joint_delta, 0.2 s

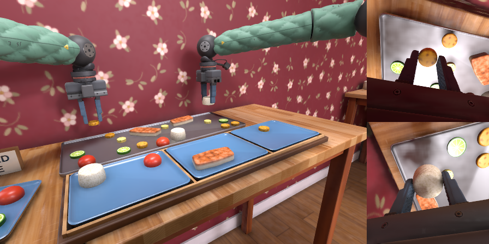R joints 119 48 -118 91 -72 83 -53, 848 -354 951, 0 0 -100, -100 -1 0, 47. L joints 110 30 -107 87 -73 84 -126, 870 98 945, 0 0 -100, 0 -100 0, 32. Torso joints 495. Camera 194 133 1115, 83 -46 -31, -50 -87 -5

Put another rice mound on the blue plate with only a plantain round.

R523534497573494502539498 L515524501575501494550499
